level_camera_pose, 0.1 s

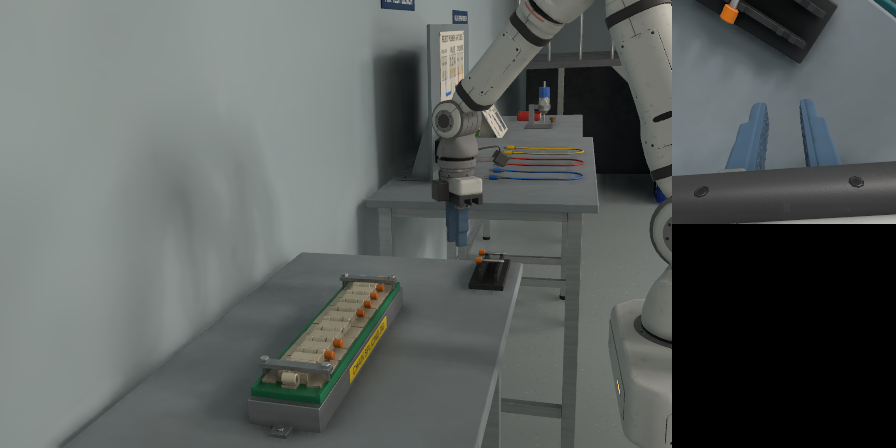R 208 377 1270, -1 100 0, 31 0 -95, 24. Camera 476, -1 26 97, 100 6 0
R552594567499600500531500405024

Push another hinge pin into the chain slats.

R560597577500600500491500400024
